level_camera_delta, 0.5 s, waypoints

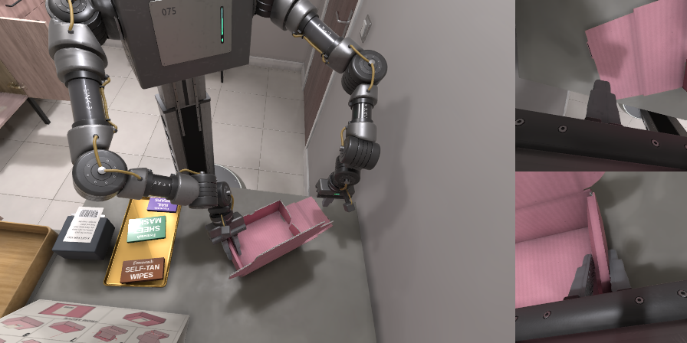R 3 839 280, 30 78 -54, -87 0 -49, 20. L 315 807 457, 0 100 2, -100 0 1, 0. Base. Camera 874, 7 81 58, 100 -9 0

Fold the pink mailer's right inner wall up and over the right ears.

R497506496499500504491 L528536510501457499501 B500500500
